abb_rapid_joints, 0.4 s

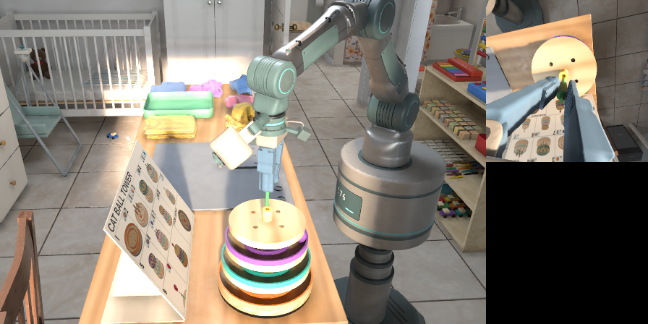R joints -26 33 73 0 74 71, 593 280 295, 0 0 -100, 71 71 0, 14. Torso joints 170. Base. Camera 977 1077 823, -33 -82 -47, -93 37 1
MoveAbsJ [-26.5,33.1,73.3,-0.1,73.5,71.4], vmax, fine, tool0;
g_MoveTo 14.4;
Set_torso [170.1];
Set_base [0.0,0.0,0.0];

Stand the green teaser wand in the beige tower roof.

MoveAbsJ [-26.5,33.1,74.2,0.0,72.6,71.4], vmax, fine, tool0;
g_MoveTo 9.6;
